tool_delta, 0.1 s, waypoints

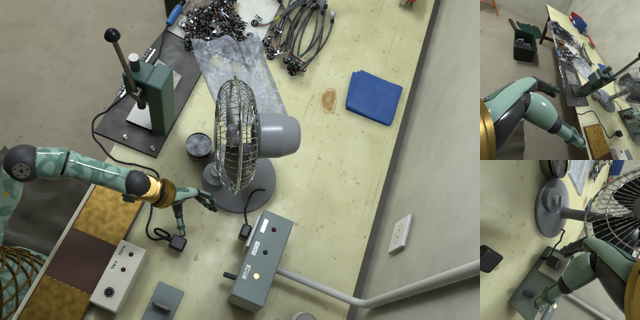R 11 1047 314, 42 69 -59, 67 19 71, 81, tips 13 -10 103, 17 89 104, 4 89 106. L -537 879 602, 78 36 -52, -36 -43 -83, 81, tips 13 10 103, 18 -89 104, 3 -89 105. Camera 1189, 10 91 41, 99 -11 0

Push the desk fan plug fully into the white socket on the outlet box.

done
